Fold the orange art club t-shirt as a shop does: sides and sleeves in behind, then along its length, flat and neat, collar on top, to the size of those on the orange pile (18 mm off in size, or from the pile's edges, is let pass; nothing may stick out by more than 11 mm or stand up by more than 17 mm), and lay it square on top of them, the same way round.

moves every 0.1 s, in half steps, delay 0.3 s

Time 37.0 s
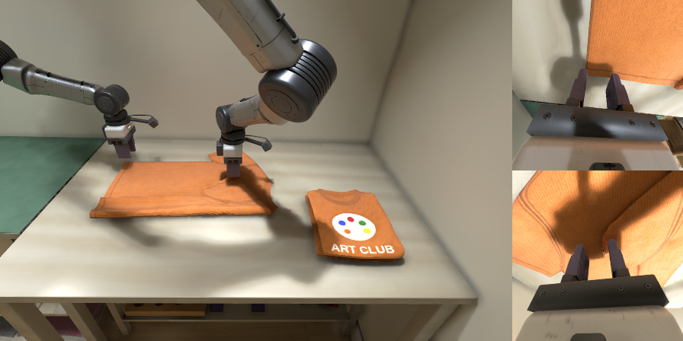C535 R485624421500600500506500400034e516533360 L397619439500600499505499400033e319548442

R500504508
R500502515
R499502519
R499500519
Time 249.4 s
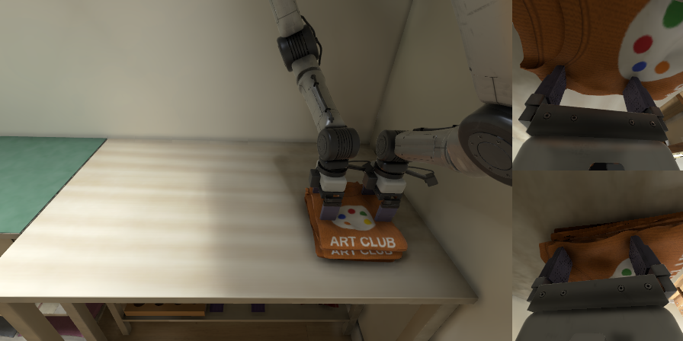C535 R582619383500600500502500400094e574528315 L547619383500600500502500400094e529537454

R496502501500498500500 L497500497500498500500
R498502501500498500500 L498500499500498500500
R498500501 L498500499500498500500
hold
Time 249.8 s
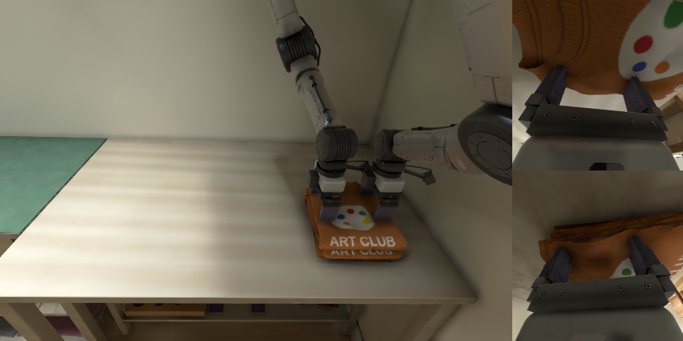C535 R581619383500600500503500400094e574529315 L547619382500600500503500400094e529537454

R498500501
hold
hold
hold
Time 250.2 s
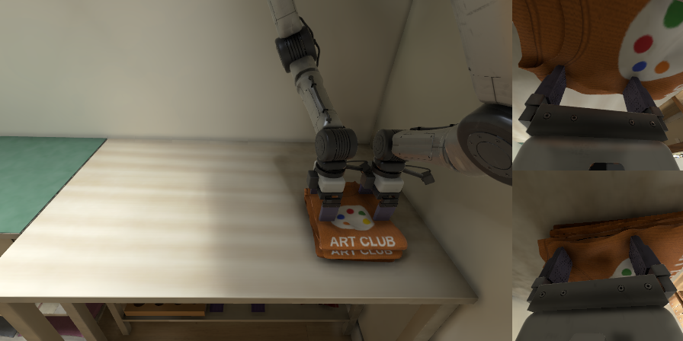C535 R580619384500600500504500400094e574529315 L546619382500600500505500400094e528538454

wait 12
R500504500 L498502501
R500506500 L498506501
R498506501 L498508501
R498506501 L499506498
hold
hold
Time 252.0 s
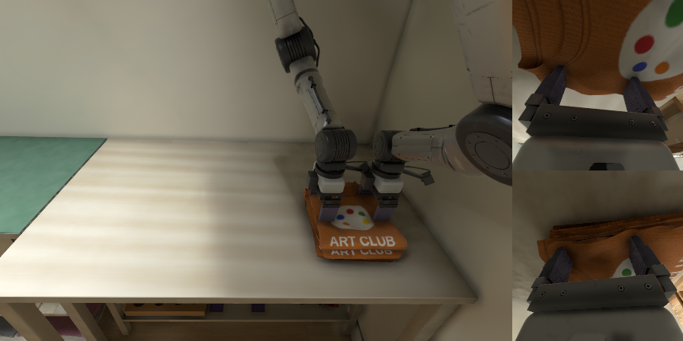C535 R581620384500600500504500400094e574529315 L546620382500600500505500400094e528538454

R500496500 L498498501
R500492500 L498492501e509496504
R500486500 L500486500
R500480500 L500480500
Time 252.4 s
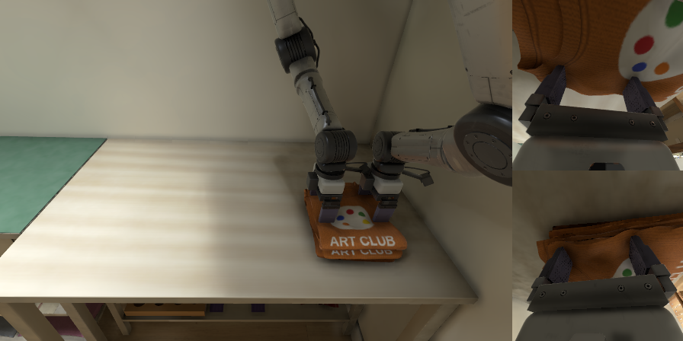C535 R580620384500600500504500400094e574529315 L546620382500600500505500400094e528538453

R500474500 L500474500
R500472500 L502470499
R500470500 L502470501
R500470500e516486489 L500470500
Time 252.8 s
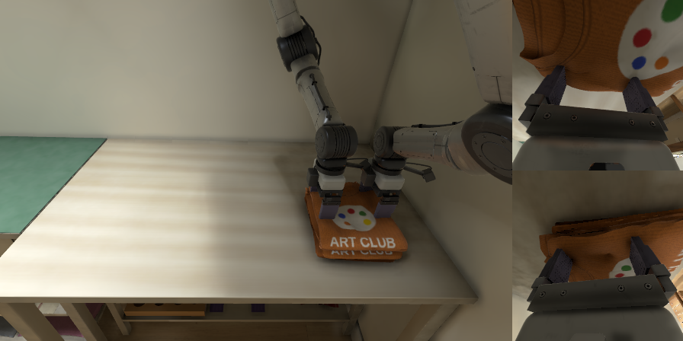C535 R580615384500600500504500400094e575528313 L546615382500600500505500400094e529537455

R501468498 L499468498
R501464496 L501464496
R499460496 L500460494
R500456494 L498456494501502502500e516490504
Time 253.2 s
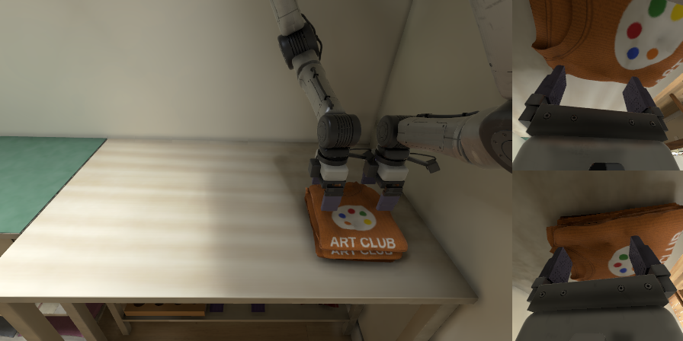C535 R581608383500600500504500400094e578525311 L546608382500600500505500400094e531536458

R504452491500502500500 L500454492e520488503
R502452491500504500500 L501452487500504500500
R499454490 L499452488
R502456491500502500500 L499456490500504500500
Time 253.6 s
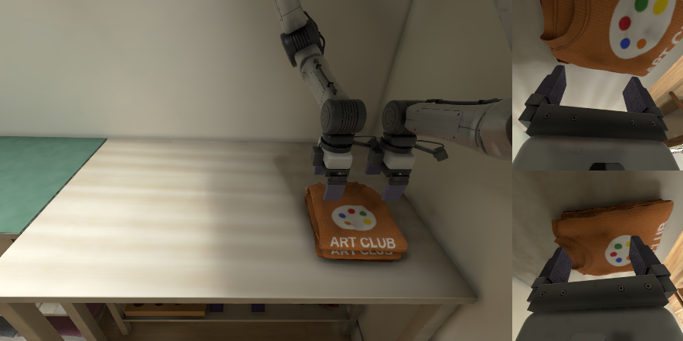C535 R580600382500600500504500400094e580522308 L546600381499600500504500400094e532534459

R502462491 L501462489
R500468494501502502500 L502466491
R501476496 L500476494500502500500
R501484496 L501486496
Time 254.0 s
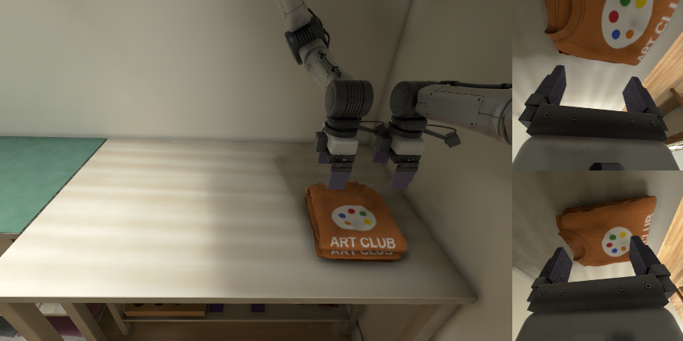C535 R581590380501600500502500400094e583519303 L546590378500600500501500400094e535533459

R499494498 L499494498
hold
hold
R500500500
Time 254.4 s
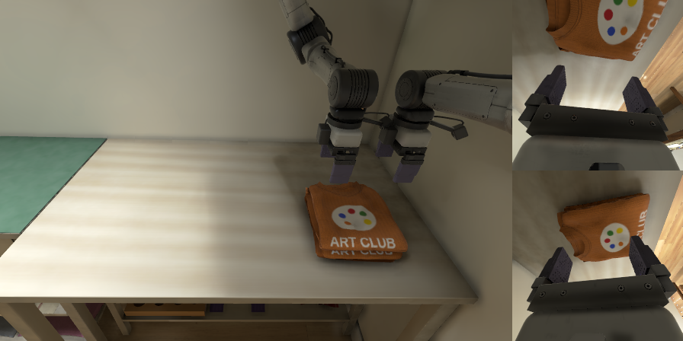C535 R581585379500600500501500400094e584516300 L546585377500600500500500400094e537532458

B500500499
B500500490
B500500475
B500500458
B500500445
B500500437
